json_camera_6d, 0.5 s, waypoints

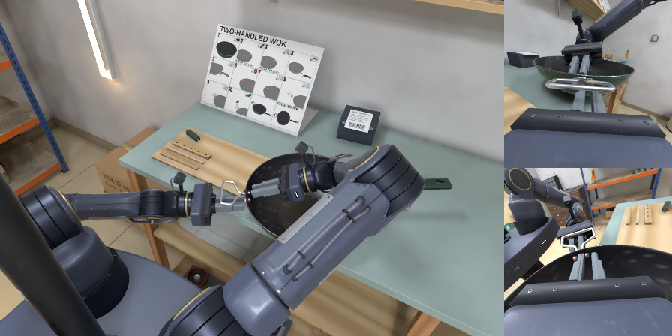R 13 59 918, -94 23 26, 11 -52 85, 13. L -32 92 914, 100 -2 -1, 1 67 -75, 11. Base. Camera 746, 0 -74 -67
{"right": {"position": [0.013, 0.059, 0.918], "rotation": [-0.331, -0.822, -0.464, 0.107, -0.521, 0.847], "gripper": 0.013}, "left": {"position": [-0.032, 0.092, 0.914], "rotation": [-0.019, -0.745, -0.667, 0.006, 0.667, -0.745], "gripper": 0.011}, "base": [0.000, 0.000, 0.000]}

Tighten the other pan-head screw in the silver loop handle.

{"right": {"position": [0.013, 0.059, 0.918], "rotation": [-0.334, -0.817, -0.470, 0.105, -0.528, 0.843], "gripper": 0.013}, "left": {"position": [-0.026, 0.090, 0.911], "rotation": [-0.018, -0.747, -0.664, 0.003, 0.664, -0.747], "gripper": 0.011}, "base": [0.000, 0.000, 0.000]}
